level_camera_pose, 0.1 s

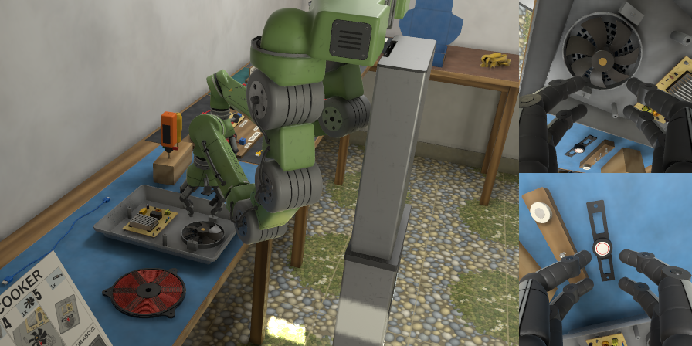R -84 831 1681, 0 100 0, 81 0 -59, 30, tips 18 -22 146, 18 23 147, -18 23 147, -18 -23 147. L -113 830 1389, -6 98 18, -99 -3 -17, 45, tips 18 31 147, 18 -30 147, -18 -30 147, -18 30 147. Base. Camera 925, 3 46 89, 100 -6 0
R479708670500600500581500441030t500500500i500500500m500500500r500500500 L472707597494598518401497483045t500500500i500500500m500500500r500500500 B500500500

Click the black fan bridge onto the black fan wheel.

R478710671500600501587500450030r500500499
